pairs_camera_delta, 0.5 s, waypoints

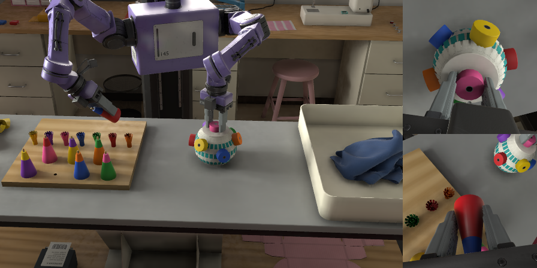R -294 -72 1508, 59 54 60, 74 -5 -67, 39. L 47 -29 1563, 0 85 53, -82 -31 49, 40. Base. Camera 940, 0 -85 -53

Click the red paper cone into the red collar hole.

R: position x=+54 y=+20 z=+49 rotation rx=+13.3 ry=+20.4 rz=+5.0 grip=-2 | L: position x=+1 y=+5 z=+2 rotation rx=+0.1 ry=+0.1 rz=+0.0 grip=-8 | base forward=+0 left=+0 turn_left=+0.0
